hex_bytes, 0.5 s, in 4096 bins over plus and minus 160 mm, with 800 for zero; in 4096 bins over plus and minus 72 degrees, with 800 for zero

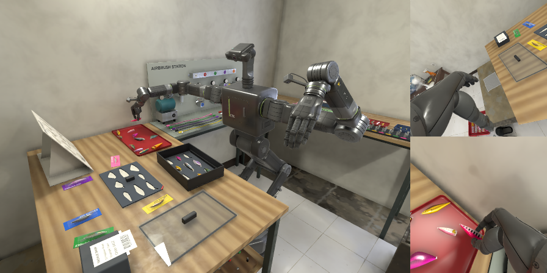R -499 532 1518, 0 100 0, -73 1 68, 7, tips 15 31 124, 15 61 126, 7 44 66, -10 40 58, -21 40 52. L 294 295 653, 0 100 0, 66 0 76, 96, tips 15 12 123, 21 -106 124, 4 -106 125, -13 -107 122, -28 -104 102. Base. Camera 625, 0 41 91, 100 0 0

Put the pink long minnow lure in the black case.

97433C6FF8017F5426FFF8008008008008008008018087DE7FB80B7F27FA80E7F27FC802801800800800000800800800800800800800800800800800800800800800800800800
